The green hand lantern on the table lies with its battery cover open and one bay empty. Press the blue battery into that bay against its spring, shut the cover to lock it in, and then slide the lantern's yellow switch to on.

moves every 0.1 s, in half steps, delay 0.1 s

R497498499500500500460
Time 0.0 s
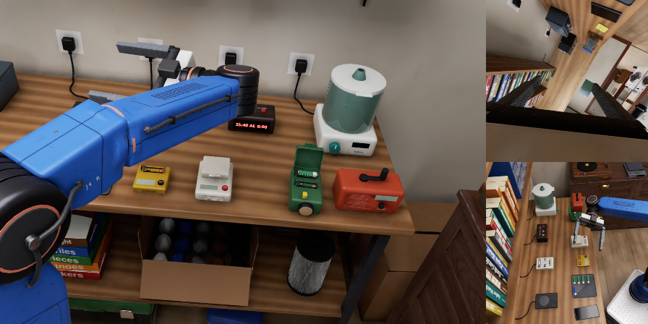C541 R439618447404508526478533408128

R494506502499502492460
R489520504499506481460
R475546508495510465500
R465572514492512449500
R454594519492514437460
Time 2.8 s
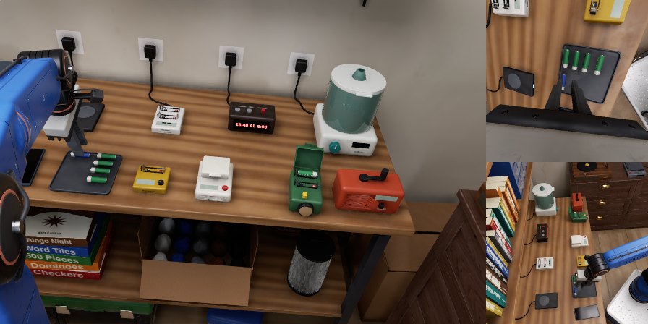C541 R412684460501595530498530405022

R481530523
R486528519
R492526512
R497522508
R500516504
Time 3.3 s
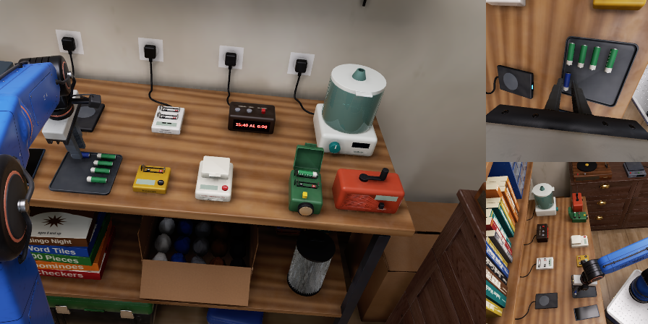C541 R408692465501596529497529404022

R500512504
hold
R500502500
hold
R500502500502500499478
hold
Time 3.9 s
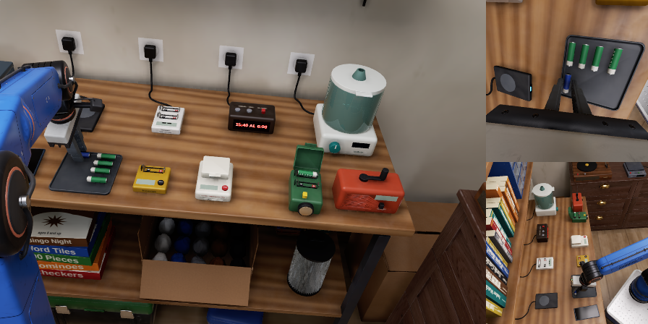C541 R408695466500596529497529404022

hold
hold
hold
hold
hold
hold
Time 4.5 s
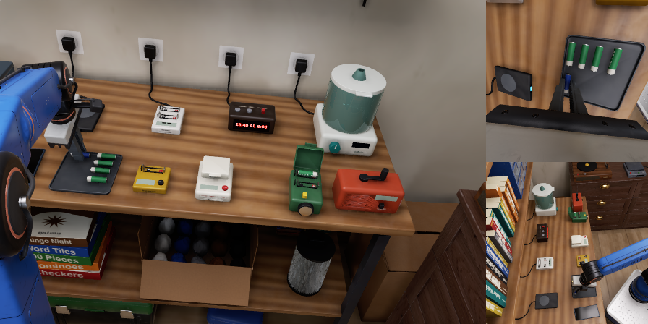C541 R408695466500595530497530405012

R502478495
R507454491
R511438491
R515442494
R509464496
R503484497
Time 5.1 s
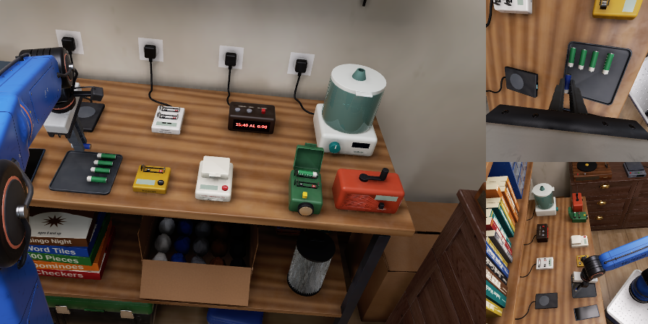C541 R410685465500595530498530405012

hold
hold
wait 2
R498498501
hold
hold
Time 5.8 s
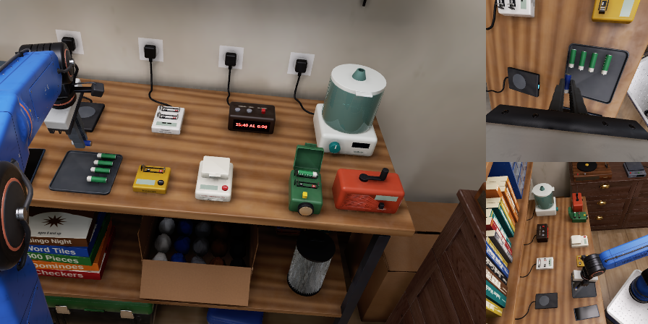C541 R411683465501596530497530404012

hold
R511484496498488494500
R527472493498474490500
R551460488498458484500
R571452482497444477500
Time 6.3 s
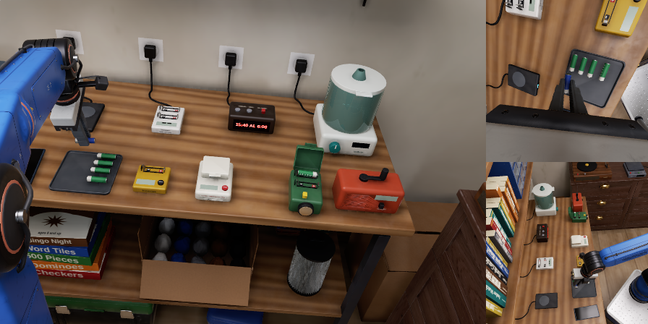C541 R417679464502596529517528406012

R594448477497432471500
R613450476496424469500
R623458474494424468500
R627464473492426469500
R630472469492428469500
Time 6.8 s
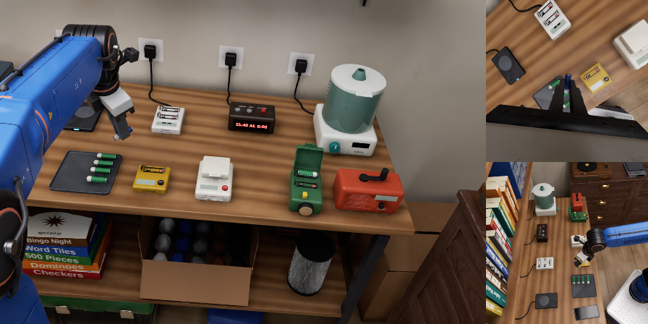C541 R447667458507596528578513439012

R631478471492430471500
R631484471491432471500
R632490470488432470500
R632494470488432470500
R631496471488432470500
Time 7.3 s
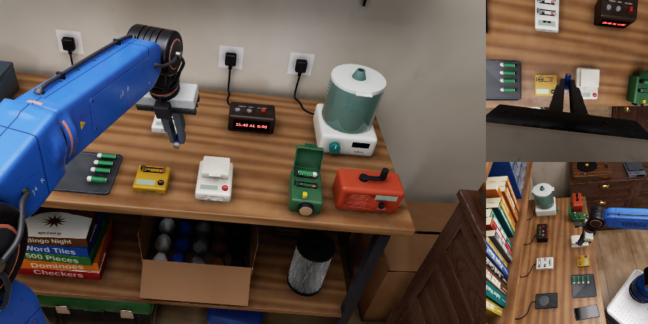C541 R479664451512595527599490493012

R631500473488430470500
R631504473486430471500
R633508472485426469500
R631510471483422468500
R625514473480418467500
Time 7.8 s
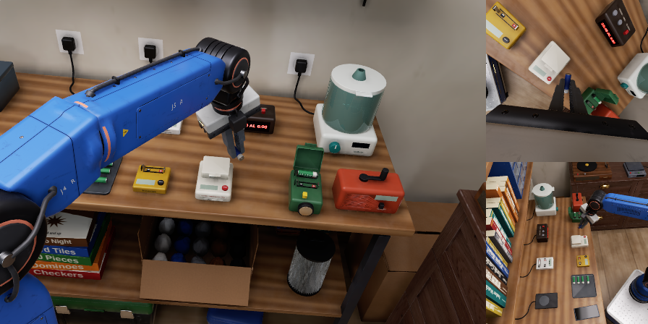C541 R515666444518595527576469558012

R615516475480418467500
R594514482482428471500
R569510485484440476500
R544508491488456481500
R526504494492470486500
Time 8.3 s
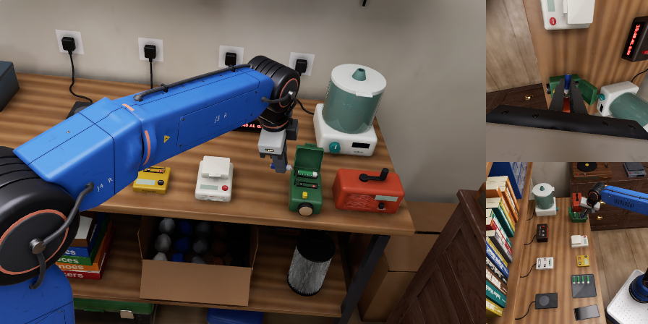C541 R541670439524594526512471595012

R512500497495486493500
hold
R498496501500500500500
hold
R500496500501500502500
R512500504500498511500
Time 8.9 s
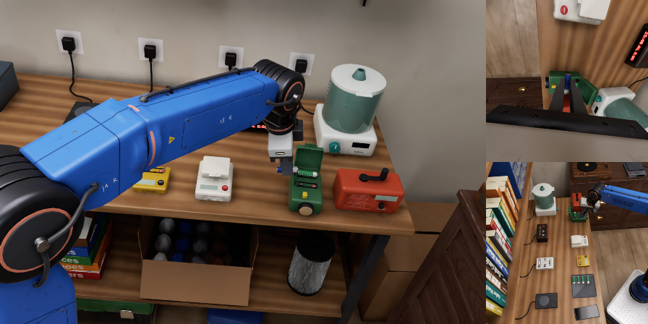C541 R543671438525593525505472596012

R526504507499498524500
R539506510496498534500
R543506511496496538500
R544508512496496538500
R541510510497498536500
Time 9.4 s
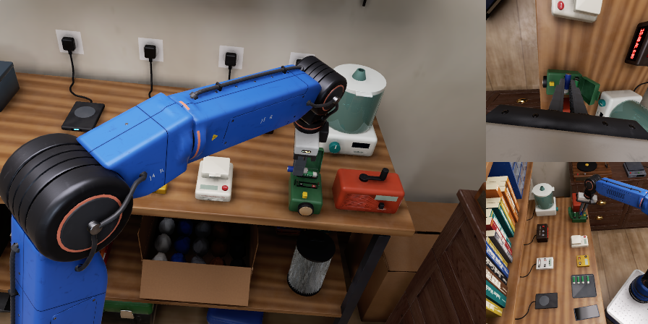C541 R551672440503597524509476597012

R528522506500498526500
R514534503501500513500
R503532503500500504500
R498524501
R500516500499500498500
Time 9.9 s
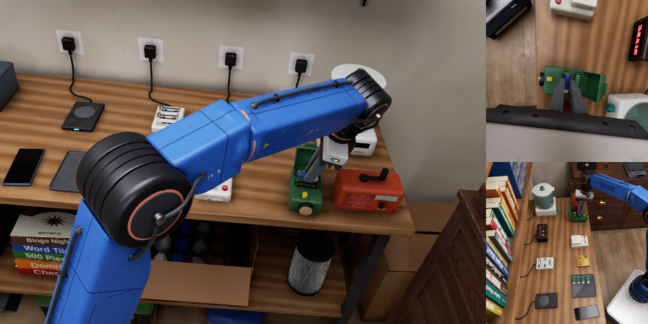C541 R557680442483596522512480597012

R502510499500500494500
R502510499498500486500
R500510500498500475500
R498510501498500473500
R497510499497500477500
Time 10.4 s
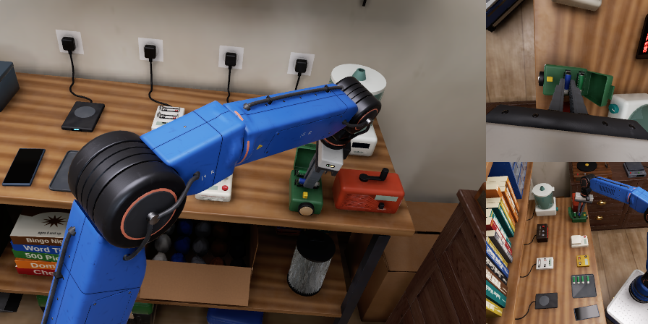C541 R558684442493597522510479597012

R497508499498500486500
hold
hold
R499500498
R499496498498500501510
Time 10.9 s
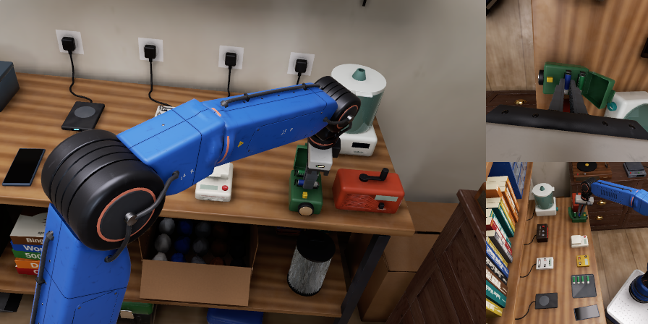C541 R558685442504598521508478597012

R497496499498500501509
hold
hold
hold
hold
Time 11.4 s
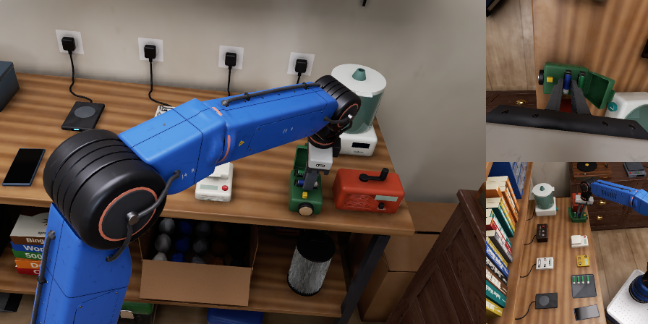C541 R558685442503598520508479598021

R500492500
R500476500503506501500
R498462501503516503500
R497460503505532507500
R498466505506548510500
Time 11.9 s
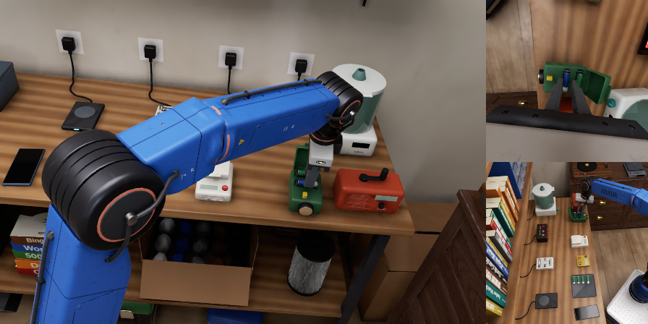C541 R558681442503598521514478597021

R499466507509564516500
R498464512510576520500
R499464518512584523500
R497464520512588525500
R499466524513588527500
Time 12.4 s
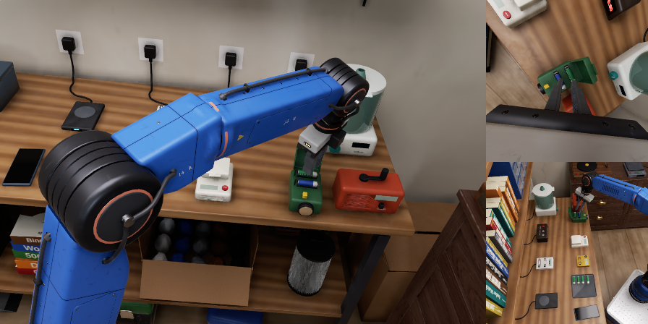C541 R558672445503596527570479568021

R499468524511584528500
R500474522510570524500
R499478518509556518500
R499484513507542512500
R499488509504528509500
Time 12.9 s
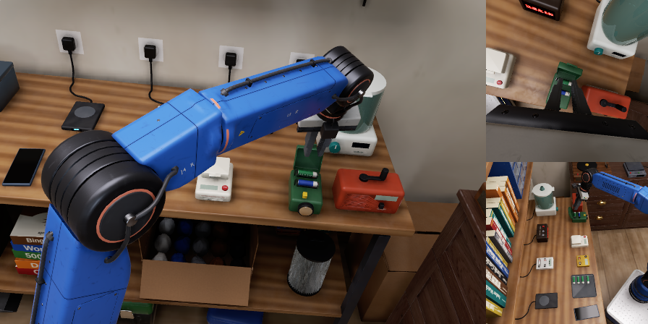C541 R559666451503594534600495505021

R500492504502514506500
hold
hold
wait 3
R496494501
hold
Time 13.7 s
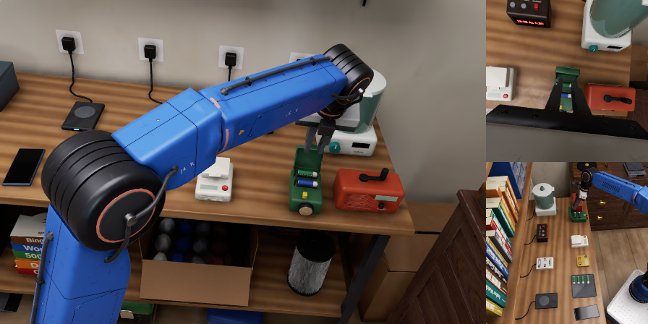C541 R559665452503593536600500491021

hold
hold
R501498523
R504498552
R505502571
R504506574
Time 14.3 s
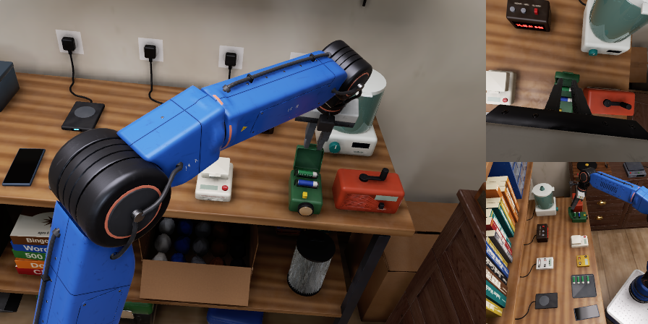C541 R559665458503593536600500491021

R502524559
R500536539
R499530509
R498518484
R497500471
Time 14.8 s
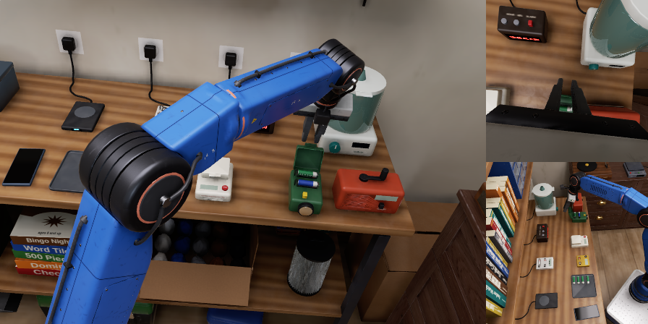C541 R560672470503593535600500492021

R496486469
R494482468
R493484466
R494488464
R495492461500500500523
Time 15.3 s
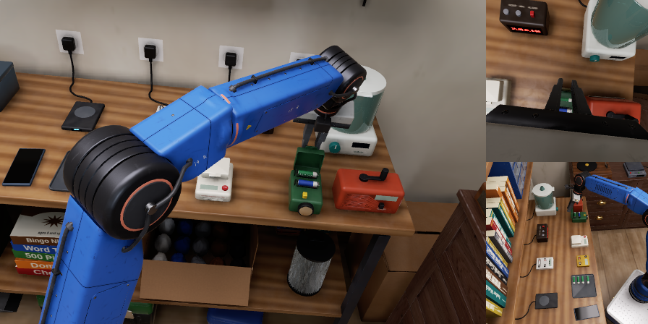C541 R559670462503593536600500492021

R495496461
R494502459
R495508461
R496514463
R493518466
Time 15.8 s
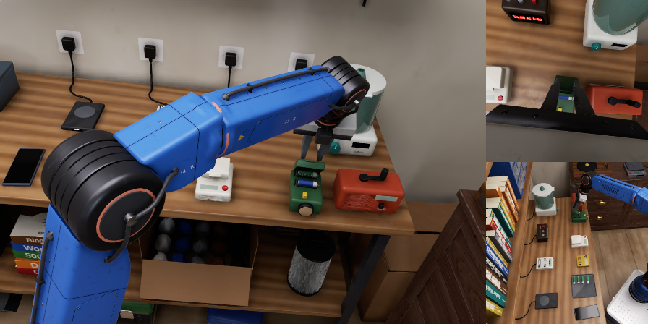C541 R559671452503593536600500492044

R494522470
R496526474
R496526480
R497522486
R497518493
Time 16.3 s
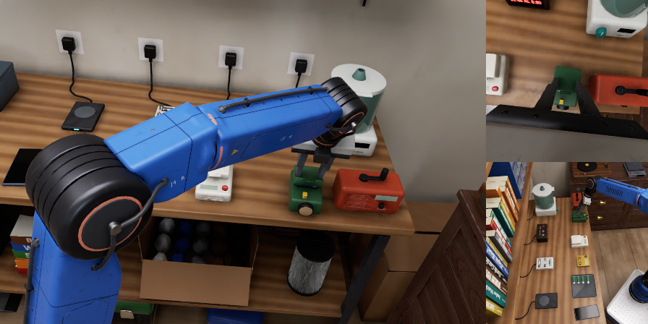C541 R558679444503593536600500492044

R497508497
R497504499
hold
hold
R500490489496498506524
R502478478492498512500
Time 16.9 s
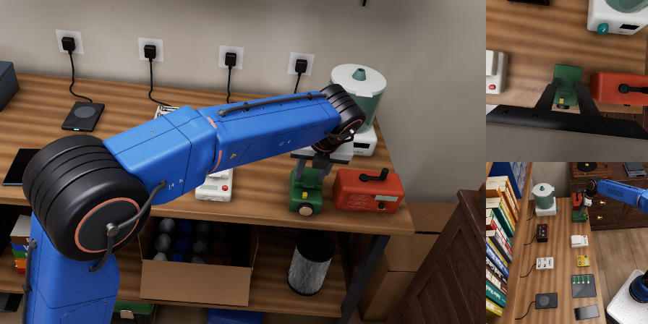C541 R558680443503593536600500492044

R506480461489496522500
R508492449488494529500
R507508454489494526500
R504514468492496518500
R502520484495498509500
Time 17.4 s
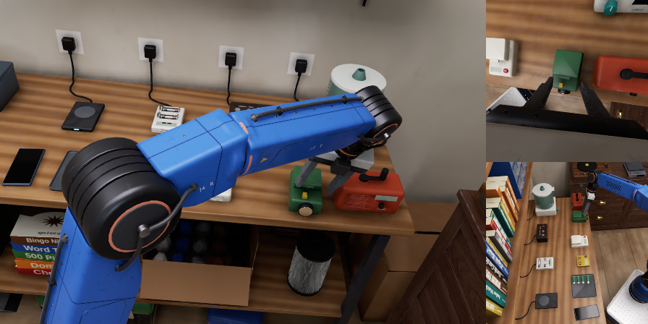C541 R560679433483595527598519495068

R500524494497500503500
R497526499
R497524499500500500484
R497512499
R500502500500500500476
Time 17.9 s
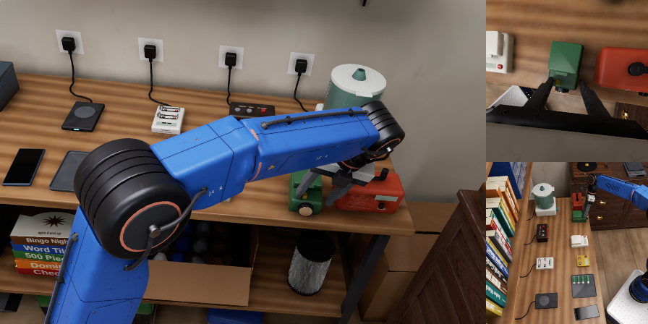C541 R560686431480594526597522495068

R503496501
R503496501500500500495
R502496499
R504496499499500498497
hold
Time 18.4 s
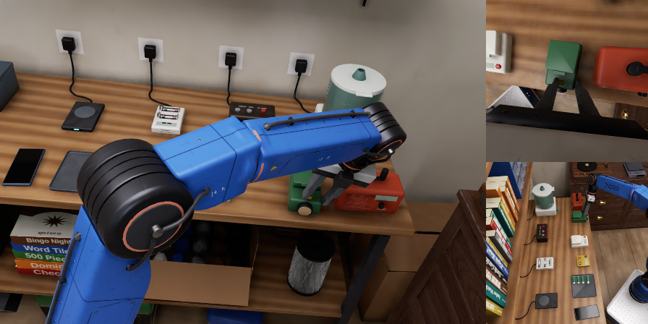C541 R561687431480594526597522495041

hold
hold
R498496501500500500523
hold
hold
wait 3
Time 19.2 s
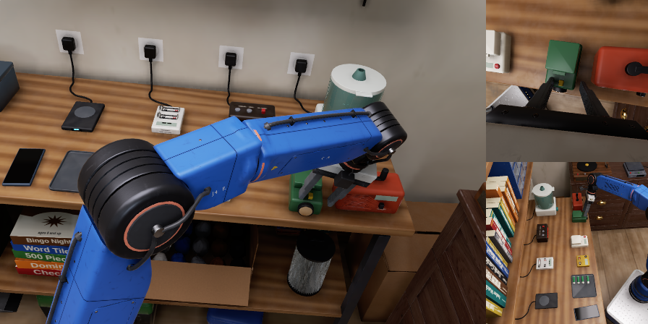C541 R562687431480595526597522495064

R497484499
R497462499
R497442499499502492516
R499436496500502478500
R497436493501504470500
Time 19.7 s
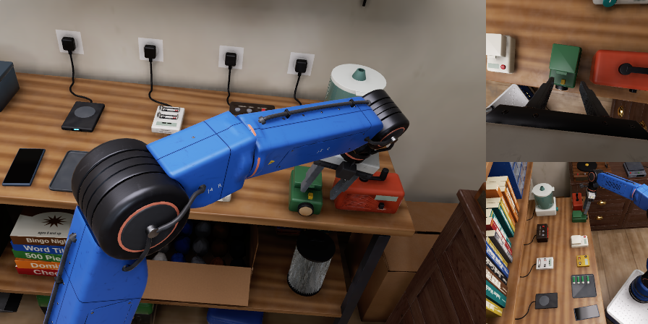C541 R562677431487596526599515494064

R498440490500504468500
R499444492499504466500
R497444493501504465500
R497446493500504468500
R498454494500504472500
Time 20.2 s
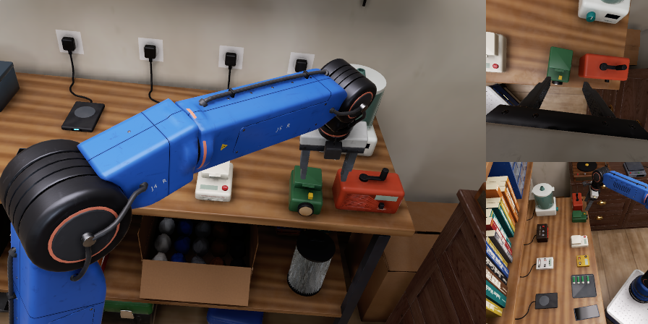C541 R562663428517595526598485490080

R499470496499502481500
R497484497501502491500
R499494498
hold
hold
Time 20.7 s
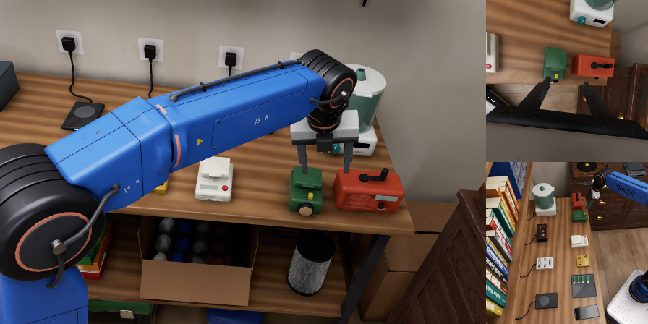C541 R562659428526593526597477489080

R498496501
hold
hold
hold
hold
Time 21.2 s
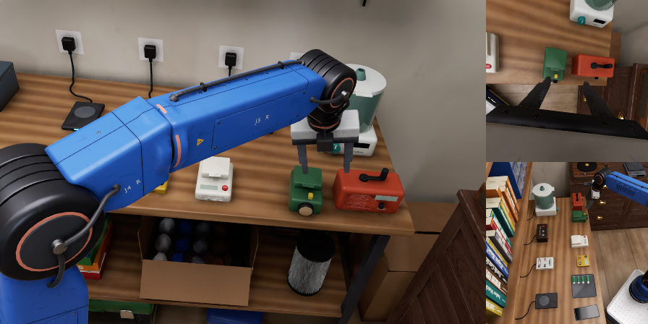C541 R562659428525593526597477489080

hold
hold
hold
hold
hold
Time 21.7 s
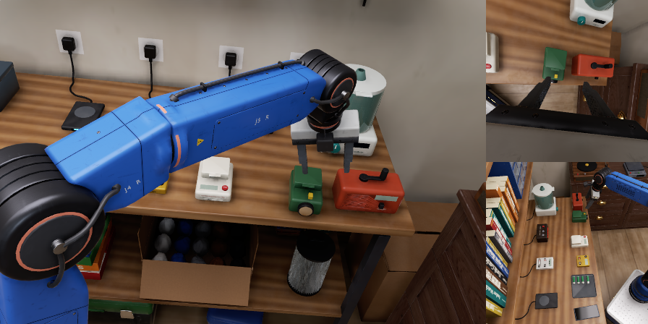C541 R562659428525593526597477489080

done
